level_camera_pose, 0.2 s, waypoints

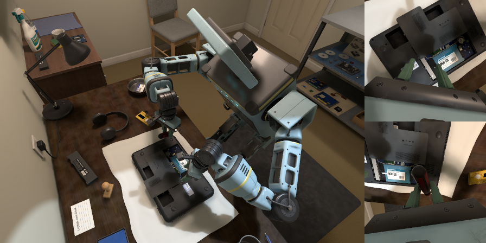R -55 778 604, -3 100 -1, -78 -1 63, 26. L 29 820 424, -39 92 9, 21 0 98, 52. Base. Camera 923, 1 75 66, 100 -2 0
R486695401497600499422499563026 L507705356461592509521500598052 B500500500

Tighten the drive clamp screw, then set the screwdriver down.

R482703413515597521421499562016 L498703361467592519548499588075 B501500500
